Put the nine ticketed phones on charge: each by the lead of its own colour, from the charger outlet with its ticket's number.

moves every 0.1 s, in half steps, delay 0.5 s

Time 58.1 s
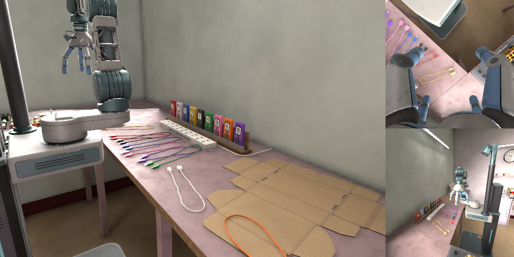C517 R376517544500600502448499585146t500418658i583500658m500583658r417500658e418464487

R608498508511524493500t500512500i489500500m500489500r511500500
R609498506510524495500t500512500i489500500m500489500r511500500
R609496506510522495500t500512500i489500500m500489500r511500500
R608496508509522492500t500512500i488500500m500488500r512500500
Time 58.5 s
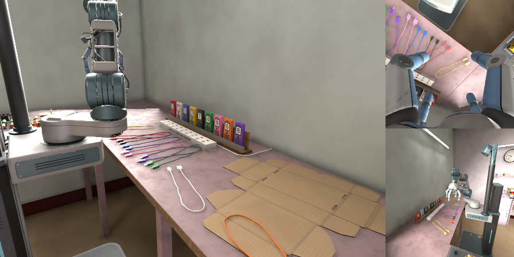C517 R399517546504599510462492592121t500431658i571500658m500571658r429500658e423471480

R608498508509524490500t500512500i488500500m500488500r512500500
R607498507509524490500t500513500i488500500m500488500r512500500
R607498505509522490500t500513500i487500500m500487500r513500500
R607498507509522490500t500513500i487500500m500487500r513500500
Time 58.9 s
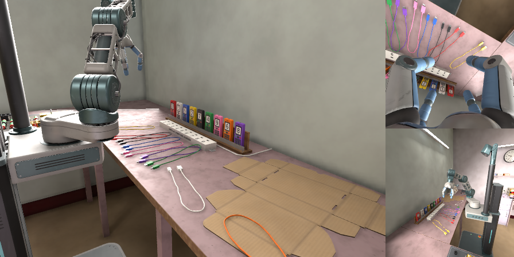C517 R423517548510598517478486597094t500445658i558500658m500559658r441500658e428475478

R607498507509522490500t500506500i487500500m500487500r513500500
R600498507507522490500t500506500i488500500m500488500r512500500
R592498507507520492500t500506498i492500497m500492497r508500497
R569500506506516493500t500520492i475500488m500475488r525500488
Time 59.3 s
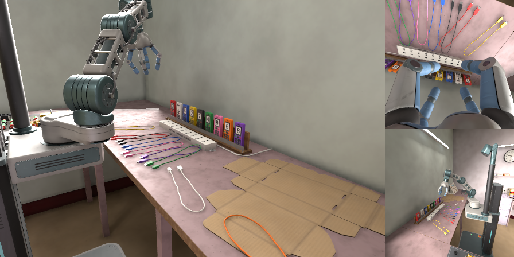C517 R446516549519596521494480598066t500460658i545500658m500545658r455500658e436481479

R543500504504510495500t500506497i490500496m500490496r510500496
R518498501t500512494i478500490m500478490r522500490
Rt500490505i511500506m500510506r490500506
R502500501501500498500
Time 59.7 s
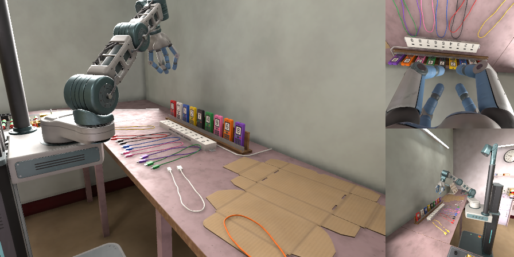C517 R469516550529593522508474596040t500471658i530500658m500531658r469500658e445487482

R500500500
Ri507500503m500507503r493500503
R498498499500502500500
R497500495500506500500t500499500
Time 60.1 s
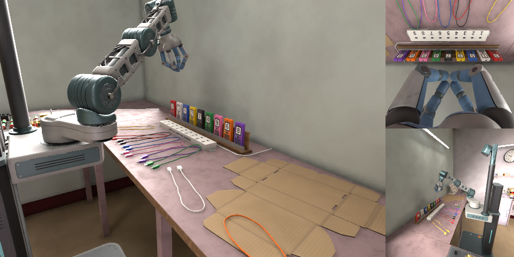C517 R480516551533592522515472595011t500484653i513500651m500514651r486500651e450490484

R497502491500512500500
R493502481500522500500
R489502474501532498500
R488504469501538498500
